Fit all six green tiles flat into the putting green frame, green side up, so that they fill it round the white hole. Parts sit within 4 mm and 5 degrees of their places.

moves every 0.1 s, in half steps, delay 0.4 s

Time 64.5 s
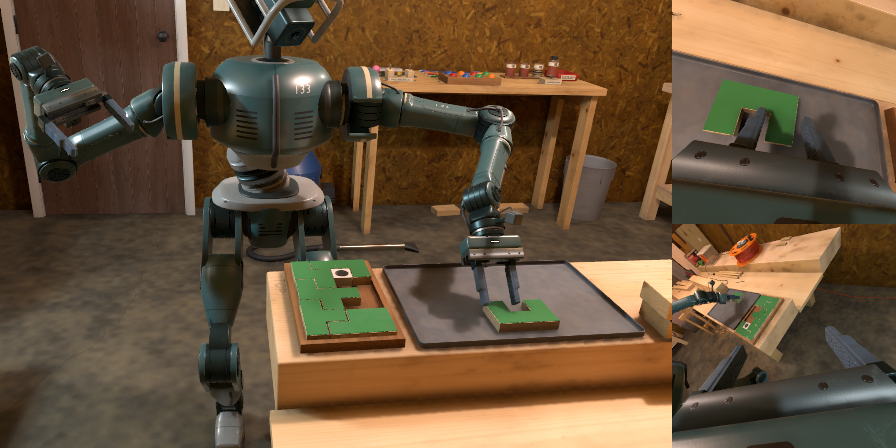C523 R395579518573551454438521424110e339612584 L581644492510570430401500485050e597584600

hold
L500500500500500500479
hold
hold
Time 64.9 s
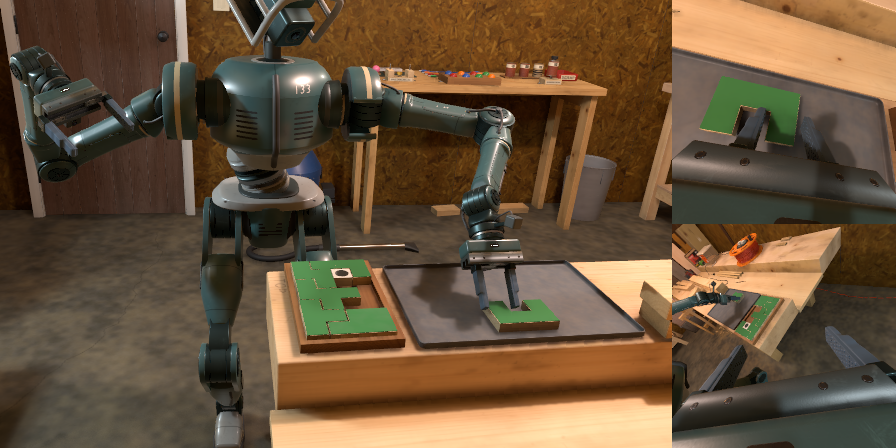C523 R395579518573551454438521424110e339612584 L581646492510570430401500485050e597584599

hold
hold
hold
L499494499
L499484499
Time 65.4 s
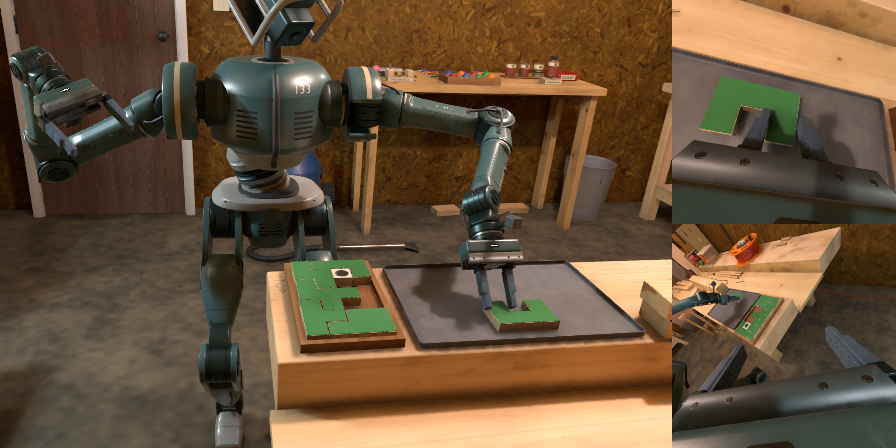C523 R395579518573551454438521424110e339612584 L581646492510570430401500485038e597584599

L497468500500498500500
L494456500500492500500
L484452499500482500500
L472456498500472500500
L459466496500466500500
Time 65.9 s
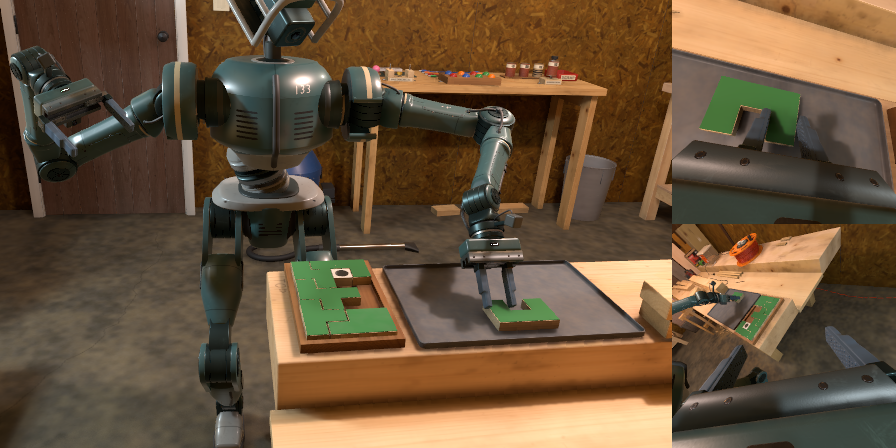C523 R395579518573551454438521424110e339612584 L581643492510571430401499485038e597584600

L450478496500462500500
L445488497499462499500e479508432
L442494497500464497500e472506423
L443498498501464499500
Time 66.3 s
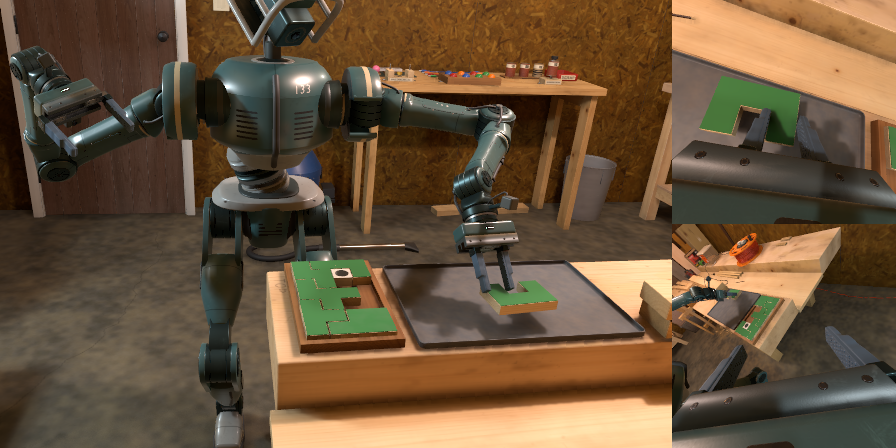C523 R395579518573551454438521424110e339612584 L577634492521571432405499470038e596583595

L442500499500464500500
L442500499500462500500
L443502501500462500500
L441502501500464500500
